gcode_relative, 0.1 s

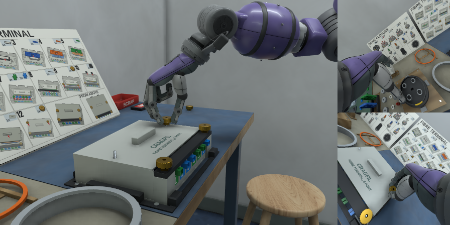R 423 -156 74, 0 0 -100, 91 40 0, 14, tips 15 31 125, 24 59 125, 7 62 126, -10 42 56. L 412 353 255, 0 0 -100, -100 0 0, 96, tips 15 12 123, 21 -106 124, 4 -106 125, -13 -107 122. Base. Camera 156 400 245, 41 -88 -25, -91 -42 -1

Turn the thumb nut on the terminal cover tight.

T1 G91 G1 X0.0 Y-0.3 Z0.1 A0.0 B0.1 C-10.8 S0.2
T1 M100 (thumb) 0.1 -3.1 1.4
